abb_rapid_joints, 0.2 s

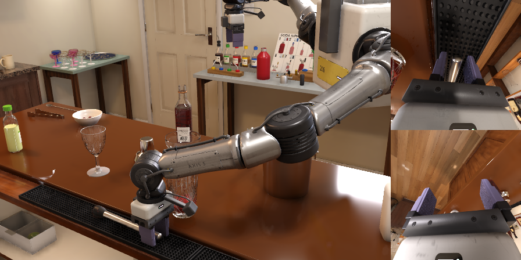R joints 34 108 -18 134 -68 91 -144, 286 -426 321, 0 0 -100, 0 100 0, 94. L joints 72 31 -87 50 82 -75 -25, 667 319 5, 0 -1 -100, 71 71 -1, 38. Torso joints 612. Base. Camera 694 1258 629, -13 -92 -36, -99 16 -4
T_ROB_R: MoveAbsJ [33.6,108.2,-18.5,133.7,-67.8,91.0,-144.2], vmax, fine, tool0;
T_ROB_R: g_MoveTo 94.0;
T_ROB_L: MoveAbsJ [71.8,30.6,-87.1,49.8,82.4,-75.0,-25.1], vmax, fine, tool0;
T_ROB_L: g_MoveTo 38.0;
Set_torso [612.1];
Set_base [0.0,0.0,0.0];

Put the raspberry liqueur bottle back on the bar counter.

T_ROB_R: MoveAbsJ [33.5,108.2,-18.4,133.8,-67.8,91.0,-144.2], vmax, fine, tool0;
T_ROB_L: MoveAbsJ [72.9,31.5,-86.8,51.7,82.4,-76.4,-24.2], vmax, fine, tool0;
Set_base [-0.1,0.0,0.0];
